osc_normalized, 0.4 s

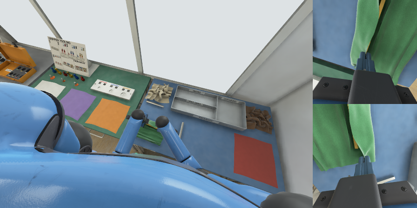R 393 61 58, 22 -1 -97, 97 -3 22, 2. L 393 205 57, 22 -1 -97, -97 2 -22, 2. Base. Camera 95 20 896, 49 15 -86, 29 -96 0

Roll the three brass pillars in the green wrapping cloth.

[-0.086, 0.004, -0.059, -0.005, -0.076, 0.000, 1.00, -0.094, 0.007, -0.058, -0.012, -0.090, -0.001, 1.00, 0.000, 0.000, 0.000]
